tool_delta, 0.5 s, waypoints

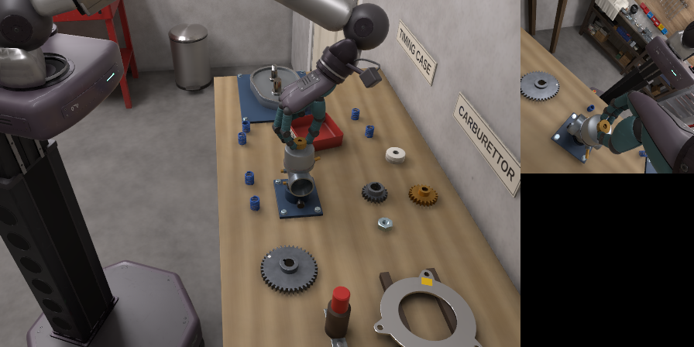R 69 531 723, 1 100 1, -98 1 -22, 18, tips 15 30 124, 23 63 125, 6 63 125, -10 43 56, -22 42 51. Base. Camera 687, -1 65 76, 100 2 0

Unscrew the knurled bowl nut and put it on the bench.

R500500500499500347485t499516495i499495499m500495498r500500500l500500500 B500500500
